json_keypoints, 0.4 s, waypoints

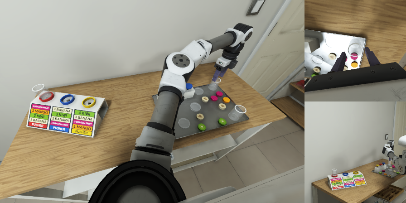R 674 -519 91, 1 -1 -100, 36 -93 1, 57. Base. Head -15 49. Camera 245 -20 505, 64 -17 -75, -26 -97 0
{"arm": {"points": [673.1, -518.6, 211.4, 660.5, -483.1, 91.0, 688.4, -555.3, 91.7]}, "base": [0.0, 0.0, 0.000], "head": [-0.265, 0.853]}

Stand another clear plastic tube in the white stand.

{"arm": {"points": [676.0, -518.4, 180.3, 664.0, -486.8, 60.0, 688.7, -551.7, 60.5]}, "base": [0.0, 0.2, 0.000]}
